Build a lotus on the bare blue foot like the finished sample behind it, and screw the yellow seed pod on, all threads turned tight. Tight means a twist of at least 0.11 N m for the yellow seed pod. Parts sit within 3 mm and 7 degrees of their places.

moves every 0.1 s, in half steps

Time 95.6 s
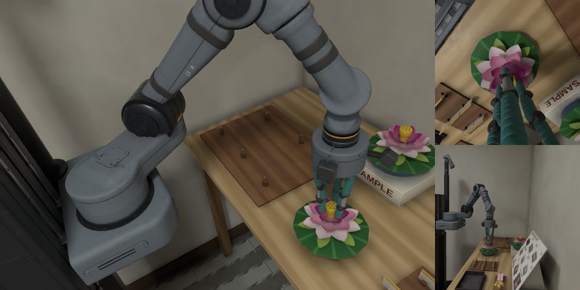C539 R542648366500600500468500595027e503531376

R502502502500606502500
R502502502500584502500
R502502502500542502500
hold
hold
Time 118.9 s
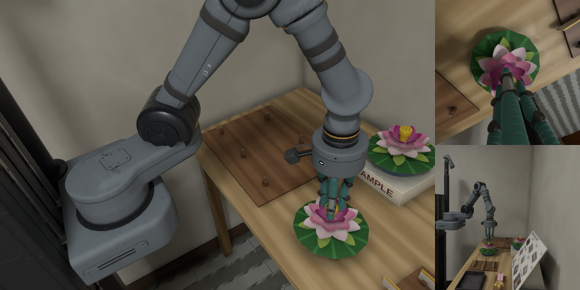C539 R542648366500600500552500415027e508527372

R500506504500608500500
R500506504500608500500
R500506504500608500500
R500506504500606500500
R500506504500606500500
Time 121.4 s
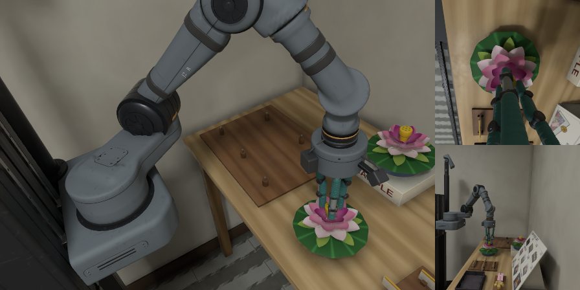C539 R542649366501600500524500597029e502532377

hold
hold
R500498498500476502500
R500498498500432500500
R500498500500400500500
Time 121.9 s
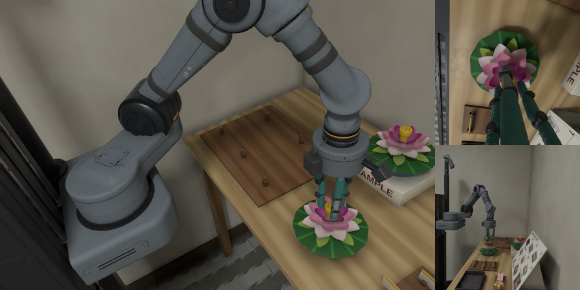C539 R542649367500600500502500600034e502532377

R498498500502388500500
R500498500502388500500
R500498500500388500500
R500498500500388500500
R500500500502388500500
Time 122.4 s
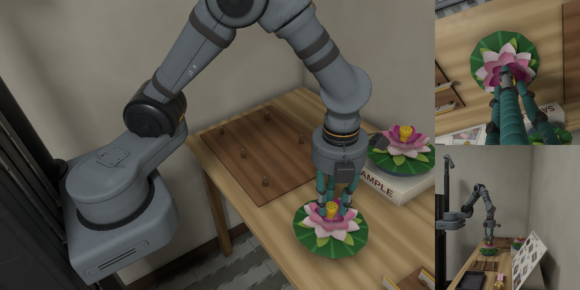C539 R542648367500600500414500551034e504530376

R500500498502388500500
R500500498502388498500
R500500500502390500500
R500500500500388500500
R500500500500388500500
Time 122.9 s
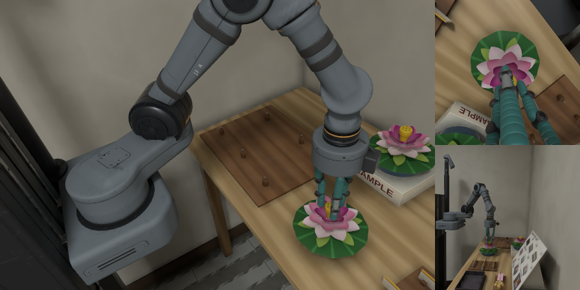C539 R542648366500600500412500452034e505529375

R500500500502388500500
R500500500502388500500
R500500500502388500500e500498498
R498500500502388500500
R498500502500388500500
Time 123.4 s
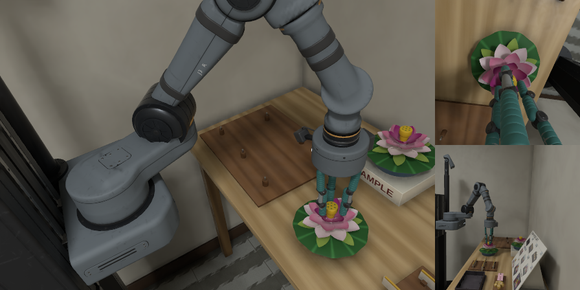C539 R542648367500600500487500401034e506527374

R500502498500388500500
R502502498502388500500
R500500500502388500500
R500500500500388498500
R500502500500388500500
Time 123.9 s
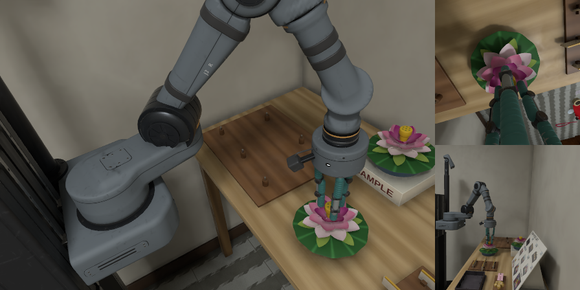C539 R542648367500600500579500439034e508526372

R500502500500388500500
R500502500502414500500
R500500500502458500500
hold
hold
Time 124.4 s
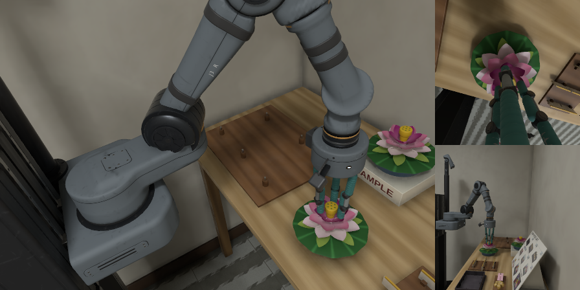C539 R542648367500600501600500506034e509525371

R500500500500502500466
hold
hold
hold
hold
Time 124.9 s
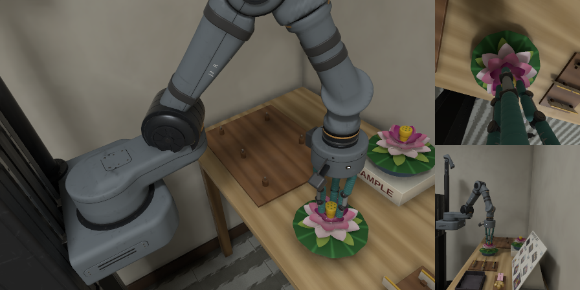C539 R542648367500600501600500505028e509525371

hold
hold
hold
hold
R500504500
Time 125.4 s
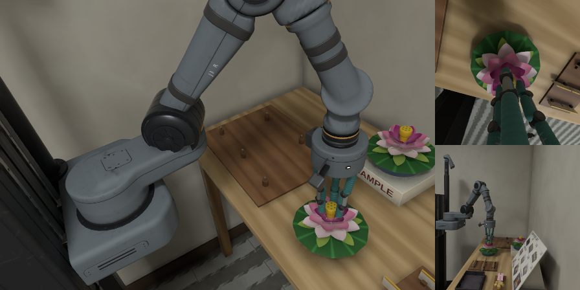C539 R542648367500600500600500505027e509525371

R500508500500506500500
R502510500500544500500
R502508500500586500500
R502508500500604500500
R502508500498608500500
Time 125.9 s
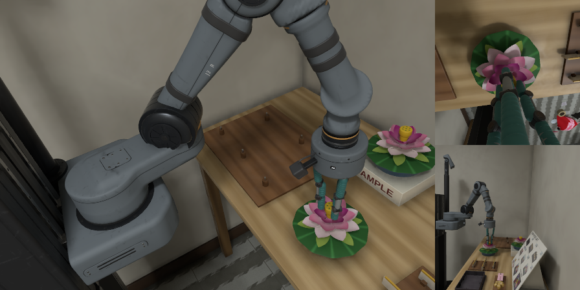C539 R542649367500600501585500447027e509526371

R502508500498608502500
R502508500498608502500
R502508500498608500500
R502508500498608500500
R502508500498608500500
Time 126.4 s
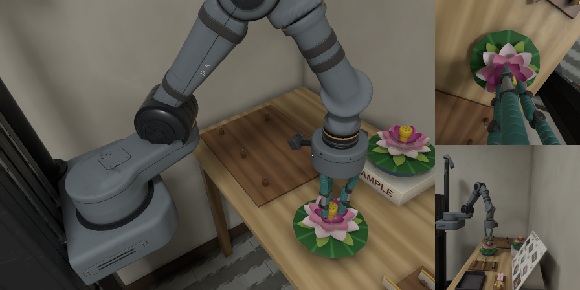C539 R542649366500600501502501400027e508527373

R502508500498608500500
R502508500498608500500
R502508500498610500500
R502508500498610502500
R502508500498608502500
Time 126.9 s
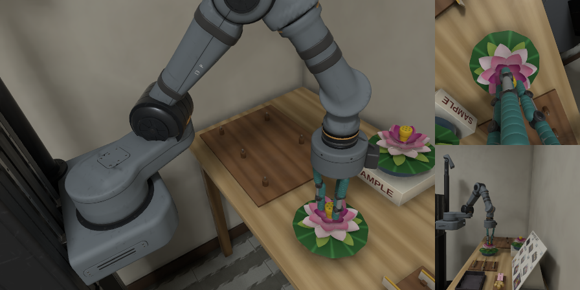C539 R542649366500600500417500445027e506529374

R502508502500606500500
R502508502500608500500
R502508500500612502500e494514506
R502506500500612500500
R502506502498612500500
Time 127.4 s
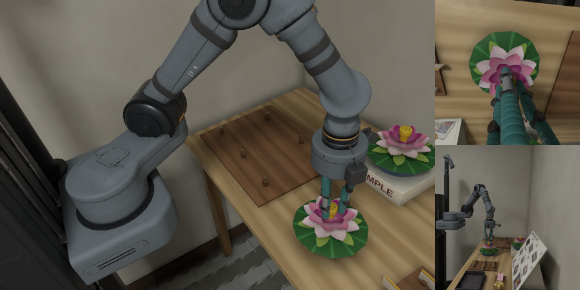C539 R542649366500600501407500538028e504531375

R502506500498608500500
R502504500500582500500
R502504502500552500500
R502504500500528500500
hold
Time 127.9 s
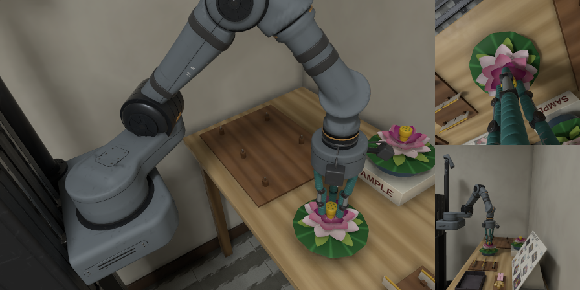C539 R542649367500600501438499578027e504532376

hold
R502506500
R502510500500508500500
R502510500500534500500
R502510500500560500500
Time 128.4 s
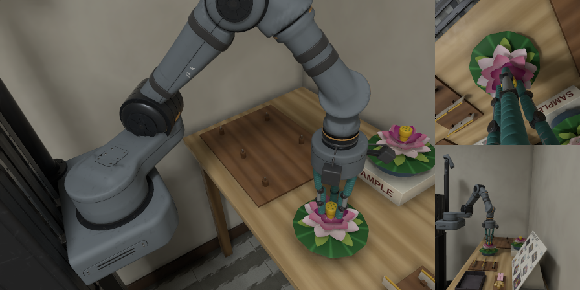C539 R542650366500600501450499587028e504532376

R502510500500560500500
R502510500498544500500
R502508500500524502500
R502508500500512500500
R502508500500506500500
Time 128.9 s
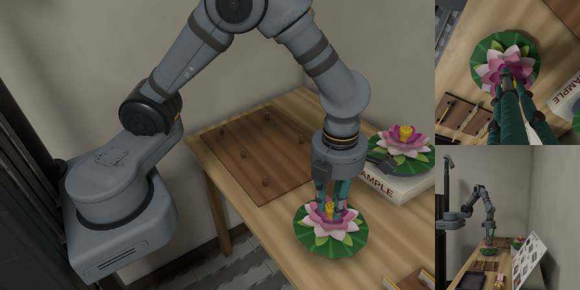C539 R542650366500600500473500596027e503533376

hold
hold
R502504500
R502502500500504500510
R502502500500504500506
hold
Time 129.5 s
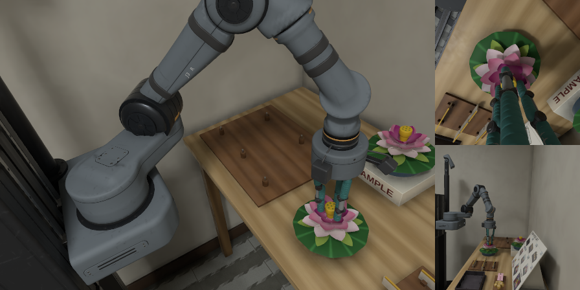C539 R542650367500600500475500597033e503533376

hold
R500498500
R500482500
R498466500500498500540
R498464500500494494540
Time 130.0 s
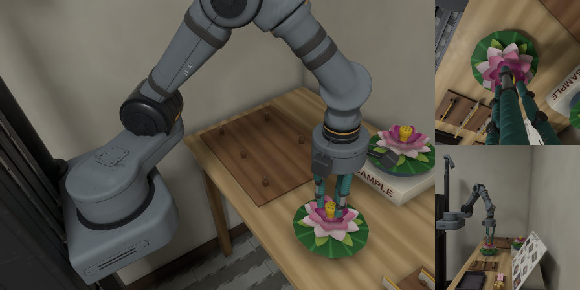C539 R542645366500600500474500597035e502530377

R496470500500492488540
R496472500502484482537
R494470502502478476500
R492470500500476472500
R490470500498476470500
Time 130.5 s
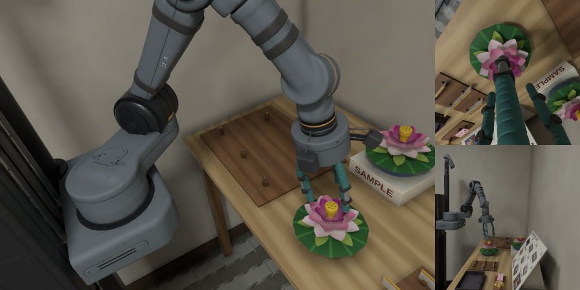C539 R541637367521598503458507591076e488523378

R492470500498478470500
R492470500496478470500
R492472500494478472500
R494474500492478472500
R496480500494484478500
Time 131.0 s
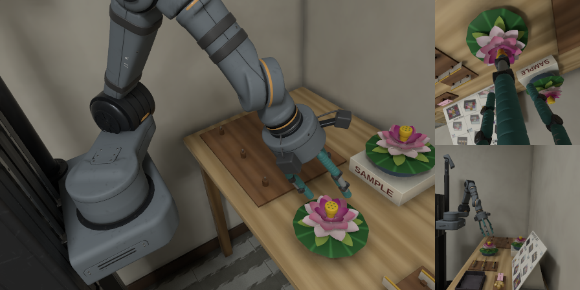C539 R538630366545589505445523580075e470520380

R496486498496490484500
R498494498498494492500
hold
hold
hold
